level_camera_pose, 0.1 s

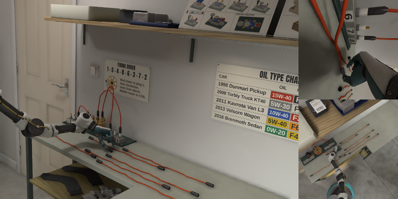R -186 768 1818, 43 66 -62, 83 0 56, 15, tips 15 26 124, 15 68 125, 6 44 74, -10 40 66, -21 39 59. Base. Camera 1595, 2 25 97, 100 -6 0
R454692705543566438583500556015t500500500i500500500m500500500r500500500l500500500 B500500500

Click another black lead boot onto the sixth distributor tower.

R453695705543566438582499557015
